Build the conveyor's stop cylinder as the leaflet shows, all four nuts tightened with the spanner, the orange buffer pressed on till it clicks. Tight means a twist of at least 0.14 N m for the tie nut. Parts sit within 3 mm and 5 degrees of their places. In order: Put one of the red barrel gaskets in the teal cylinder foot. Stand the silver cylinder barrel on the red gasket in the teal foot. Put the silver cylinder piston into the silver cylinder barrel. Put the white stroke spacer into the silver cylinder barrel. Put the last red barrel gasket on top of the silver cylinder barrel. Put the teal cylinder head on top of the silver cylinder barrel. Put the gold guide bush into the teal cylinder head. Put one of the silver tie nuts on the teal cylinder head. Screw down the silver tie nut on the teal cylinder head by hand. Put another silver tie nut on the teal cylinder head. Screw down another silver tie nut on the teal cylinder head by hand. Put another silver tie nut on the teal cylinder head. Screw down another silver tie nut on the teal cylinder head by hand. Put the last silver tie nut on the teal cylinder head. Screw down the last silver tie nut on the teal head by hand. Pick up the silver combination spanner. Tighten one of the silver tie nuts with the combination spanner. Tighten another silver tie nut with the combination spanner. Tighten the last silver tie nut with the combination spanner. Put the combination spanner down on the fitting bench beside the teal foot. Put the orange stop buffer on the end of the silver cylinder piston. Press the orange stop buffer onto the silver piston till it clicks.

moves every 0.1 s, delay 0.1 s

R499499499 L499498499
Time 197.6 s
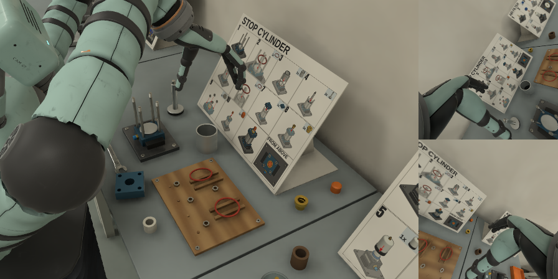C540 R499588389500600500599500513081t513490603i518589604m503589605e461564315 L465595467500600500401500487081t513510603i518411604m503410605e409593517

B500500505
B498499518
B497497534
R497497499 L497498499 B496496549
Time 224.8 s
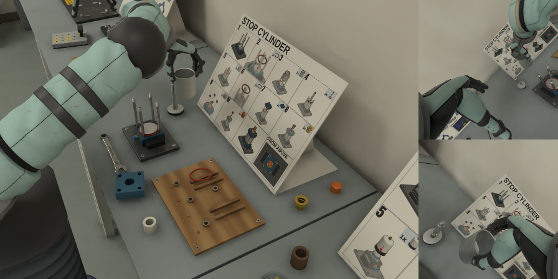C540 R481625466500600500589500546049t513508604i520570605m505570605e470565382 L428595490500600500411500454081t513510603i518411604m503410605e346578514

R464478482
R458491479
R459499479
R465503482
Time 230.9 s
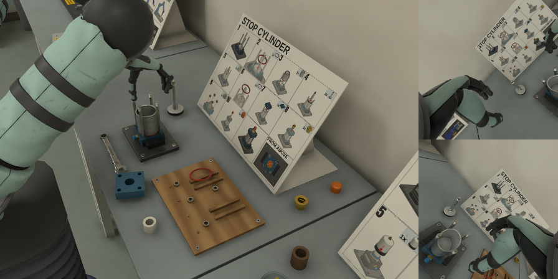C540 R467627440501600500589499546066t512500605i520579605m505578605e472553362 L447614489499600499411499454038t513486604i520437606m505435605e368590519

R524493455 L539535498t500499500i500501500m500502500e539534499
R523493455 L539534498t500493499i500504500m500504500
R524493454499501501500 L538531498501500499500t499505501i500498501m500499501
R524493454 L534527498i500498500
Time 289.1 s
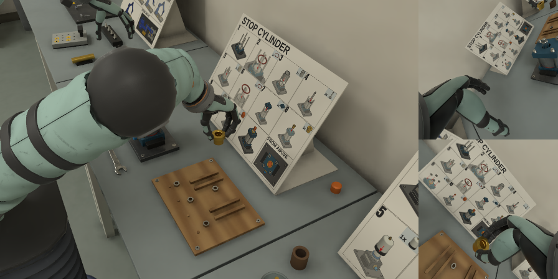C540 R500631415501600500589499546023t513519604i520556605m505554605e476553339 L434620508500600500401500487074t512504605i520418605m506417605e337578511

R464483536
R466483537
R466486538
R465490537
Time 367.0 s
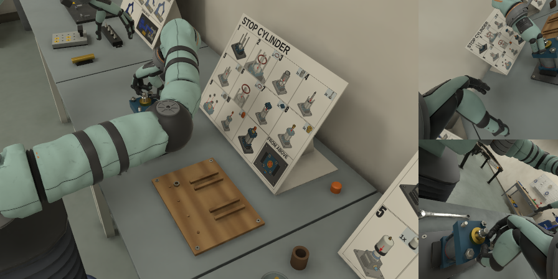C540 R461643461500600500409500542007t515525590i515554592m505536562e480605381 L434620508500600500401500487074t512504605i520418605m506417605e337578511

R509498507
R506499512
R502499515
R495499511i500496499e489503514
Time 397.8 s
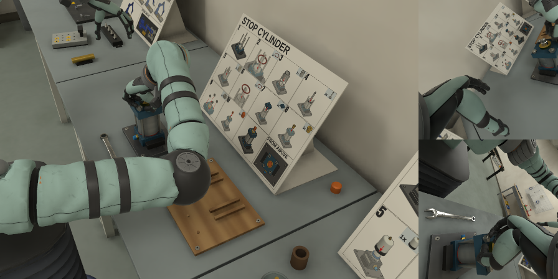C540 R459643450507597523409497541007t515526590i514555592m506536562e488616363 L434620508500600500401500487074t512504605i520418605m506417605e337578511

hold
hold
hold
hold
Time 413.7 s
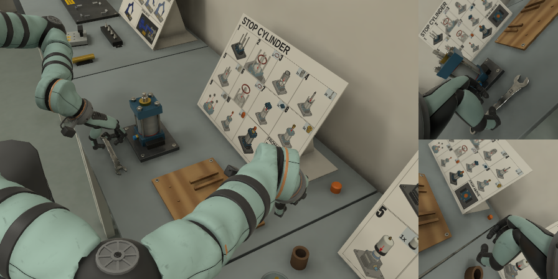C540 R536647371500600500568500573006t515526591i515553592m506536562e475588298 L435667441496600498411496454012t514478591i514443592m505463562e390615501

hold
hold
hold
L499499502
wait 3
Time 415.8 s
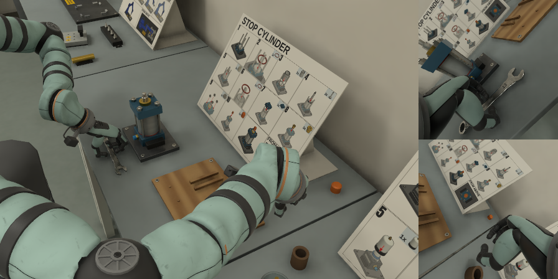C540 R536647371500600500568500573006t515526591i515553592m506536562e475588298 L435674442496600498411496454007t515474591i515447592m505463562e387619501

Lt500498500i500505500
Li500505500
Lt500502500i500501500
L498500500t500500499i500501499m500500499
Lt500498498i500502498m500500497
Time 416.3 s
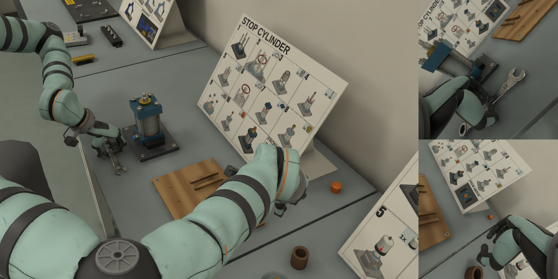C540 R536647371500600500568500573006t515526591i515553592m506536562e475588298 L435674442496600498411496454005t515474591i515450591m505463562e387619501

hold
L499500500t500497499i500504499m500500497
L499500500m500500497
L499501500
Lt500497499m500500497
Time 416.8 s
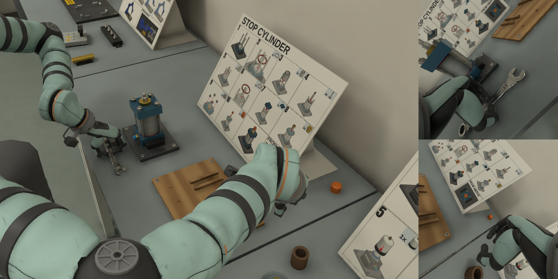C540 R536647371500600500568500573006t515526591i515553592m506536562e475588298 L435674442497600498411496454003t515473590i515452591m505463556e387619500

hold
Lm500500498
hold
L498500500
hold
L499501500
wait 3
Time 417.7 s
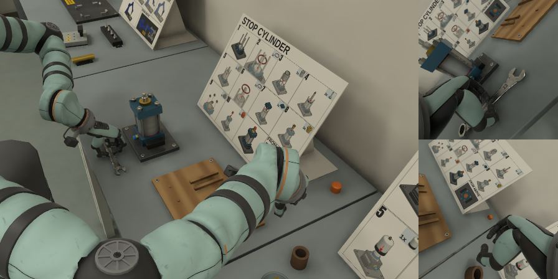C540 R536647371500600500568500573006t515526591i515553592m506536562e475588298 L435674442497600498411496454003t515473590i515452591m505463555e387619501

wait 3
L498498500t501496499
L498495500
L499491500t501497499
L499488500t501496499i501504499
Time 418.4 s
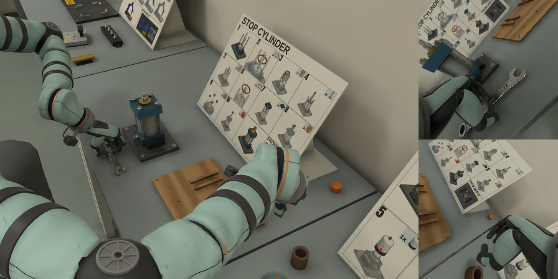C540 R536647371500600500568500573006t515526591i515553592m506536562e475588298 L435672442496600498411496454003t515473590i515451591m505463555e387619501

L499487500m500500501
L499488500
L499492500
Lt500494498i501506497m500499499
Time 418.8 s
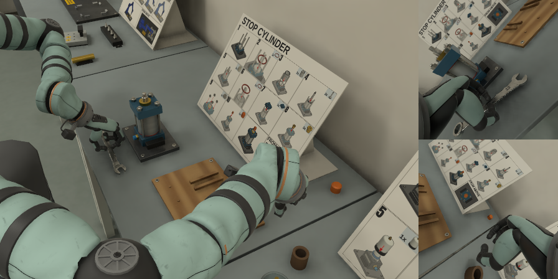C540 R536647371500600500568500573006t515526591i515553592m506536562e475588298 L434668442496600498411496454003t516473591i516452592m505463556e388617501

hold
hold
Lt500494497m500500498
hold
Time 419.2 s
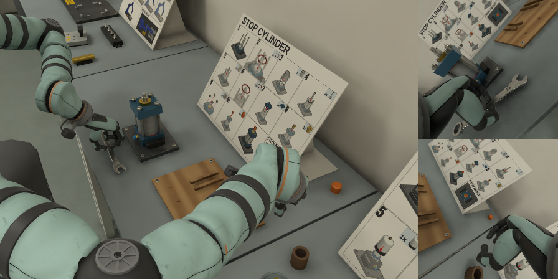C540 R536647371500600500568500573006t515526591i515553592m506536562e475588298 L434668442496600498411496454003t516473591i516452592m505462553e388617501

hold
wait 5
L499501500
L499504500
L499506500
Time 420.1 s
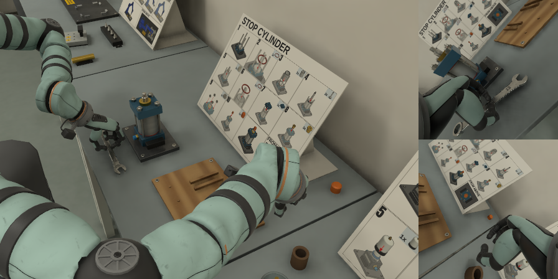C540 R536647371500600500568500573006t515526591i515553592m506536562e475588298 L435670442496600498411496454003t516473591i516452592m505463553e388618501

L499507500
L499506500
L499504500
L499502500
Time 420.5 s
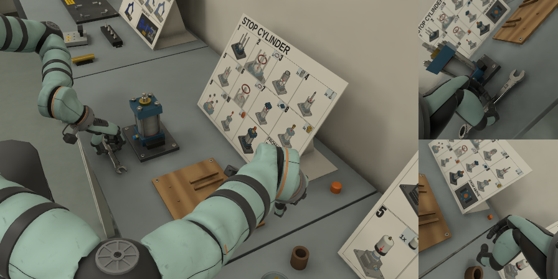C540 R536647371500600500568500573006t515526591i515553592m506536562e475588298 L435673442496600498411496454003t516473591i516452592m505463553e387619501

hold
hold
Lt500496498i500505497
Lt500499499i500502499
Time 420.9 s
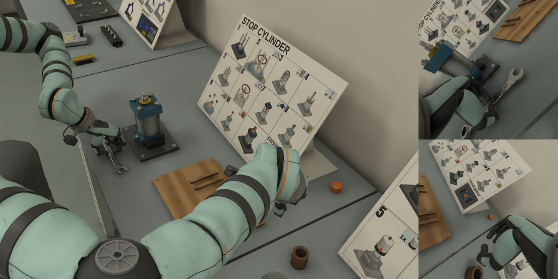C540 R536647371500600500568500573006t515526591i515553592m506536562e475588298 L435673442496600498411496454003t515473591i516452592m505463553e387619501

Lt500501500i500499500
Lt500501500i500498500
Lt500502500i500497500
Lt500504500i500494500m500500502
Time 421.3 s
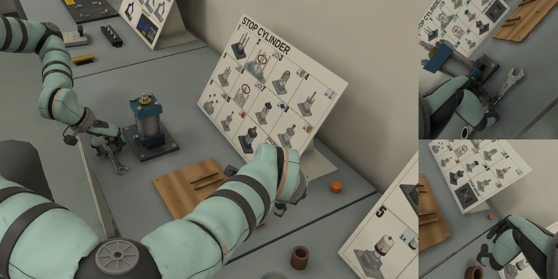C540 R536647371500600500568500573006t515526591i515553592m506536562e475588298 L435673442496600498411496454005t515474591i515450592m505463553e387619501

Lt499505501i499493500m500500505
Lt499503500
Lm500500505
Lm500500504
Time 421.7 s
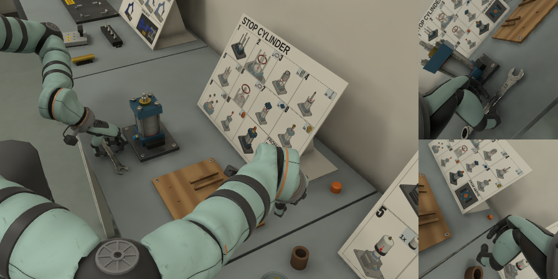C540 R536647371500600500568500573006t515526591i515553592m506536562e475588298 L435673442496600498411496454012t515478591i515444592m505463558e387619501

Lm500501504
hold
hold
L498498500m500500501
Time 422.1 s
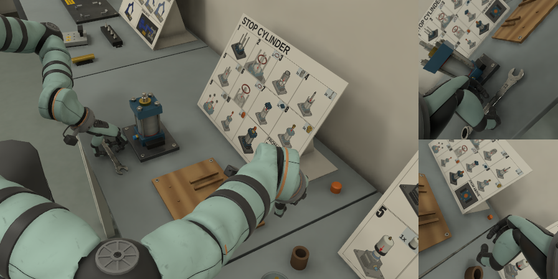C540 R536647371500600500568500573006t515526591i515553592m506536562e475588298 L435673442496600498411496454012t514478591i514443592m505464562e387619501

L499496500
L499496500
L499496500
hold
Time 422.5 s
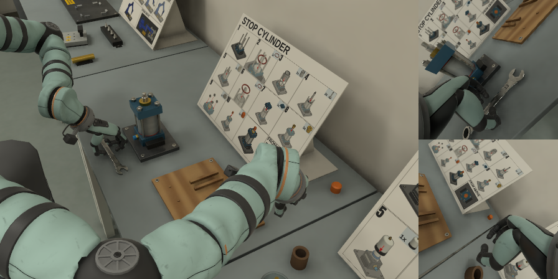C540 R536647371500600500568500573006t515526591i515553592m506536562e475588298 L435672442496600498411496454012t514478591i514443592m505464562e387619501

hold
hold
L498499499500498500500
L498500499500497500500
L499501499500496500500
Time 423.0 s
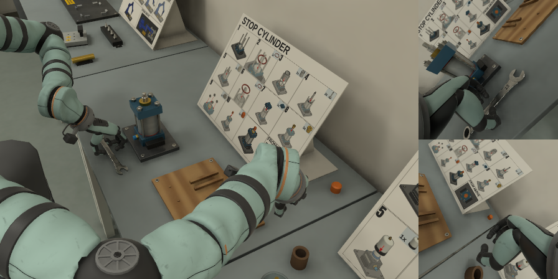C540 R536647371500600500568500573006t515526591i515553592m506536562e475588298 L435672441496600498412496452012t514478591i514443592m505464562e387620500

L499502498500496500500
L499503499
L499503500500499500500e501499499
Le502498500
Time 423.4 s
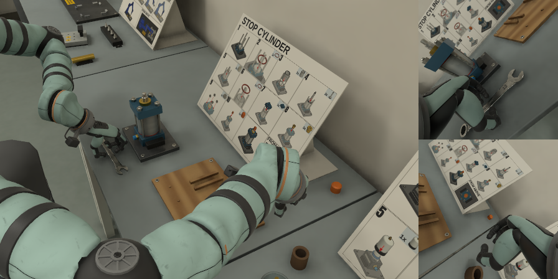C540 R536647371500600500568500573006t515526591i515553592m506536562e475588298 L435674441496600498414495449012t514478591i514443592m505464562e388621499

L498500500
hold
hold
Lt500497500i500503500
Lt500495500i500505500
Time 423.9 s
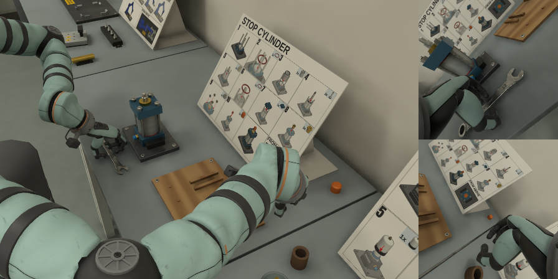C540 R536647371500600500568500573006t515526591i515553592m506536562e475588298 L435674441496600498414496448011t514478591i515444591m505464562e388621499

hold
Li500505501
Lt500498500i500504501
Li500505501
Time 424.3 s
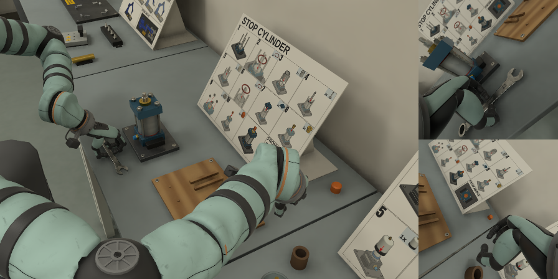C540 R536647371500600500568500573006t515526591i515553592m506536562e475588298 L434674441496600498414496448004t514473591i515449592m505464562e388621499

Lt500502500i500501500
Lt500500499i500502499m500500499
L499501500t501498498i501503498m500500497
hold
Lt501496498i501503499m500500497
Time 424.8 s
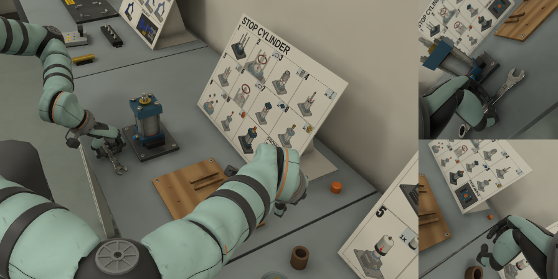C540 R536647371500600500568500573006t515526591i515553592m506536562e475588298 L435674441496600498414496448004t515474590i516451591m505464560e388621499

Lt500496499m500500497
hold
L499501499m500500497
hold
L498500500
Lm500499498
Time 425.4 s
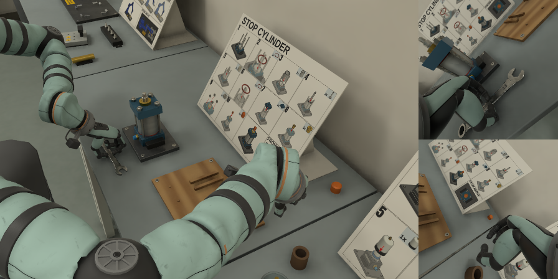C540 R536647371500600500568500573006t515526591i515553592m506536562e475588298 L434674441496600498414496448003t515473590i516452591m505463555e388621499

L499501500
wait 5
L499500500
hold
hold
hold
hold
L499500500499500501500t501497499
L499500500498500504500m500500501
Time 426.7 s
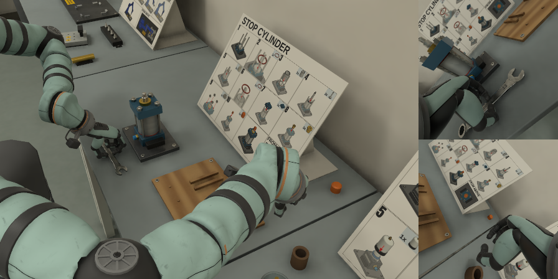C540 R536647371500600500568500573006t515526591i515553592m506536562e475588298 L435674441496600497414495449003t515473590i516452591m505463554e388621499

L499500500497500506500
L499500500496500507500i500503500
L499500500495500508500
L499500500494500509500
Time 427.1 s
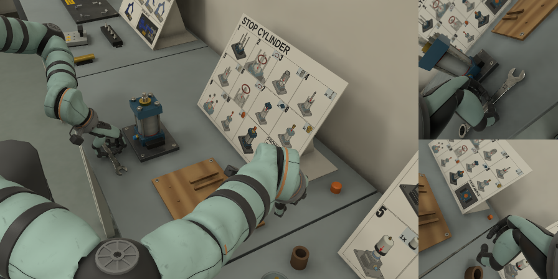C540 R536647371500600500568500573006t515526591i515553592m506536562e475588298 L434674441485599491416483449003t515473590i516452590m505463555e389618500

L498500500496500507500t501495498i500503500
L498500501498500503500
Lt501494497i501504499m500500499
hold
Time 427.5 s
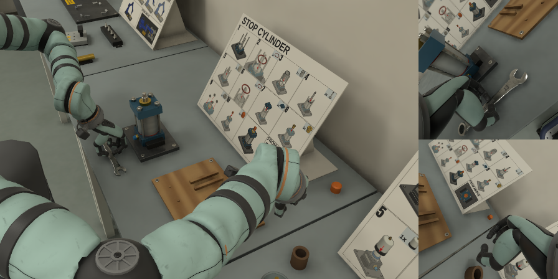C540 R536647371500600500568500573006t515526591i515553592m506536562e475588298 L434674441480597488417476450003t515473591i516453591m505463555e389617501

hold
L498497499t501493497i500504499m500500498
L498492499
L498486500
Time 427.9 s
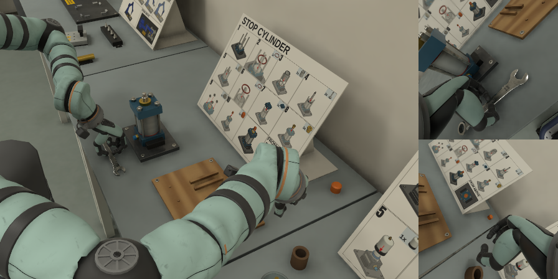C540 R536647371500600500568500573006t515526591i515553592m506536562e475588298 L434672441479597487417476450003t515473591i516453591m505463553e389616501

L498482500
L498483499
L498486499
L498491500
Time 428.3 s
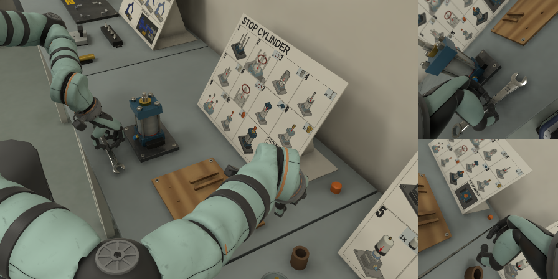C540 R536646371500600500568500573006t515526591i515553592m506536562e475588298 L434666440479597487417476450003t515473591i515453591m505463553e391612502

hold
hold
L499495501499499500500
L499490503497498500500
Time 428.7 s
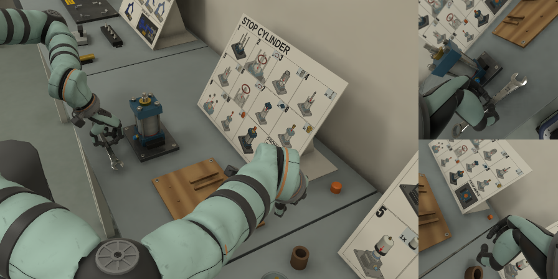C540 R536647371500600500568500573006t515526591i515553592m506536562e475588298 L434664441479597487417475450003t515473591i515453591m505463552e391611502

L499482506495496500500
L499475509493494500500
L500469511491493499500
L499466512490492499500
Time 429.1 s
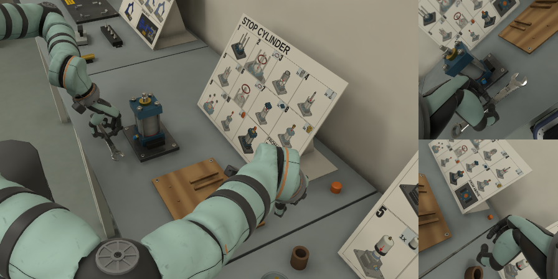C540 R536647371500600500568500573006t515526591i515553592m506536562e475588298 L434654444482595475421470446003t515473591i515453591m505463552e387604507

L498467515490491499500
L496470519491490499500
L493476523493488500500
L491482526495486500500
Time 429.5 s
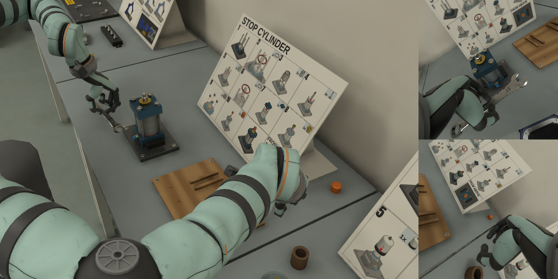C540 R536647371500600500568500573006t515526591i515553592m506536562e475588298 L433643450487591461429464440003t515473591i515453591m505463552e375593514

L489488529497485500500
L488493529499486500500
L489496526500488500500
L490498522500490500500
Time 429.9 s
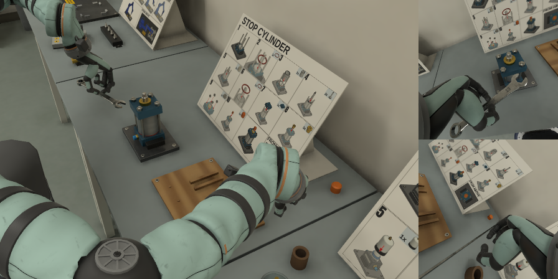C540 R536646371500600500568500573006t515526591i515553592m506536562e475588298 L428638464497590456445462426003t515473591i515453591m505463552e361586517

L493499515500492500500
L495498509501495500500
hold
hold
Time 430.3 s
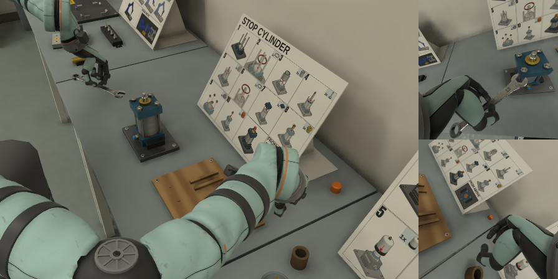C540 R536646371500600500568500573006t515526591i515553592m506536562e475588298 L427638469501590456451462422003t515473591i515453591m505463552e356584517

L499499500
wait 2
L501500500501500499500
L504502499502500498500
L505504499503500497500
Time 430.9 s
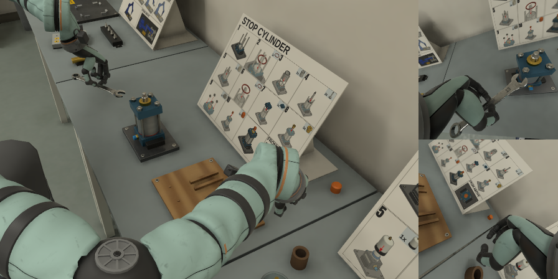C540 R536646371500600500568500573006t515526591i515553592m506536562e475588298 L427639469502590457451463421003t515473591i515453591m505463552e358585517

L505504499504499497500
L504502499
L503501499
L502501499
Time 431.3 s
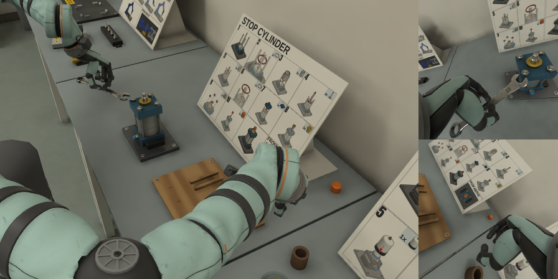C540 R536647371500600500568500573006t515526591i515553592m506536562e475588298 L430641469505592460450468419003t515473591i515453591m505463552e360587517

L501501499
L501501499
L500501499
L500501500
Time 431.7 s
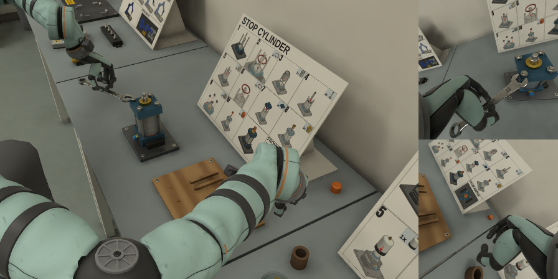C540 R536646371500600500568500573006t515526591i515553592m506536562e475588298 L431642468505592460450468419003t515473591i515453591m505463552e361588516

L500501500500501500500
L501500502500504500500
L503499504500507499500
L502498503500505499500
